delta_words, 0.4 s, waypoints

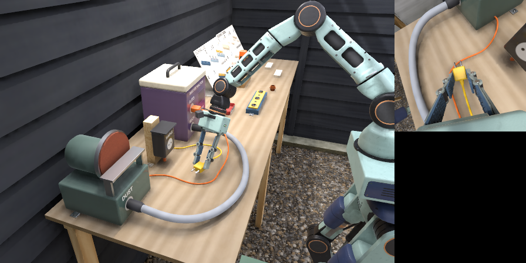R 11 641 899, -30 87 -39, -79 1 62, 35. Base. Camera 1558, -1 50 87, 100 1 0

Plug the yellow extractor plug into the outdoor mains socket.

R left 4 up 25 away 6 cw 22 close 35 B500500500
